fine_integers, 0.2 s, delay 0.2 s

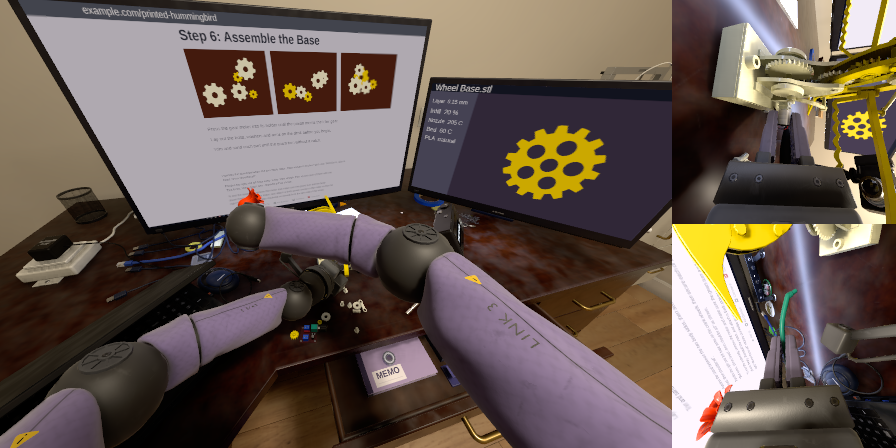R 574 -7 129, 76 -19 -62, -62 6 -78, 4. L 524 -139 43, 65 -69 -31, -3 -43 90, 14. Head -15 34. Camera 156 -23 422, 80 -21 -57, -26 -97 0
57355,-664,12872,-15930,18588,-9589,415,52436,-13924,4287,19033,4251,7238,1403,-2612,5949

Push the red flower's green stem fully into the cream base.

57340,-646,12885,-15928,18589,-9591,0,52050,-13929,4082,19137,3791,6811,0,-2612,5954
